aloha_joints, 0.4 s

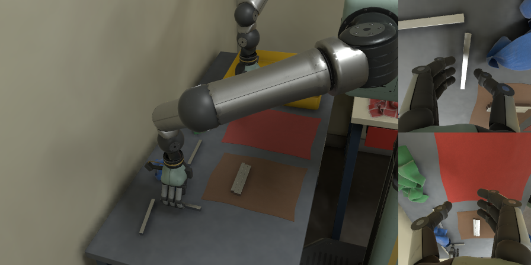R joints 98 37 -124 115 -60 -6 -15, 439 -188 158, 0 1 -100, -100 0 0, 49, tips 0 -34 145, 23 32 146, 0 33 146, -23 33 146. L joints 79 32 -118 79 -55 -3 -132, 545 240 40, 0 0 -100, 0 -100 0, 36, tips 0 28 145, 23 -26 147, 0 -26 147, -23 -26 147. Torso joints 871. Base. Camera 96 1051 998, 32 -72 -61, -93 -35 -7
[1.382, 0.564, -2.059, 1.372, -0.957, -0.049, -2.307, 0.28, 0.000, 0.028, 0.145, 0.023, -0.026, 0.147, 0.000, -0.026, 0.147, -0.023, -0.026, 0.147, 1.715, 0.649, -2.170, 2.015, -1.047, -0.107, -0.269, 0.39, 0.000, -0.034, 0.145, 0.023, 0.032, 0.146, 0.000, 0.033, 0.146, -0.023, 0.033, 0.146, 0.871, 0.000, 0.000, 0.000]

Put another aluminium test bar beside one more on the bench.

[1.341, 0.540, -2.070, 1.319, -0.919, -0.049, -2.333, 0.28, 0.000, 0.027, 0.145, 0.023, -0.026, 0.147, 0.000, -0.026, 0.147, -0.023, -0.026, 0.147, 1.715, 0.649, -2.170, 2.016, -1.047, -0.107, -0.268, 0.39, 0.000, -0.034, 0.145, 0.023, 0.033, 0.146, 0.000, 0.033, 0.146, -0.023, 0.033, 0.146, 0.871, 0.000, 0.000, 0.000]
